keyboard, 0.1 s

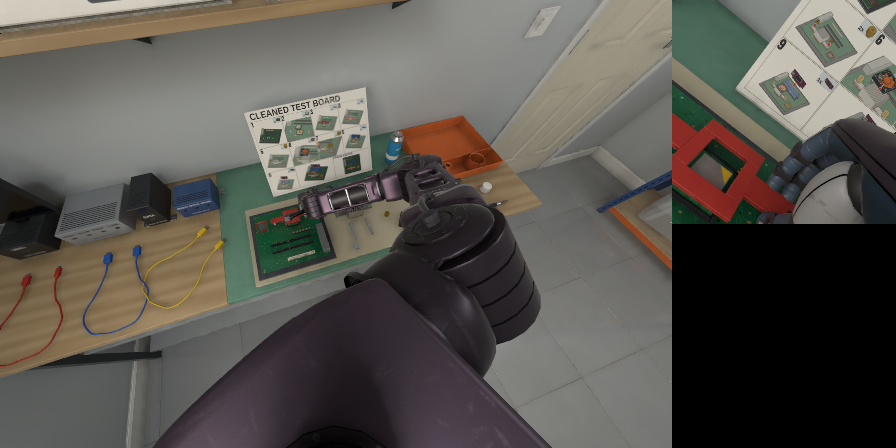R -109 667 406, -9 100 -2, -30 -1 95, 13, tips 13 26 104, 20 52 105, 5 52 105, -8 35 48, -18 35 43. Base. Head -42 62. Camera 728, 0 88 47, 100 0 0

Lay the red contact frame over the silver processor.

> f1 x13
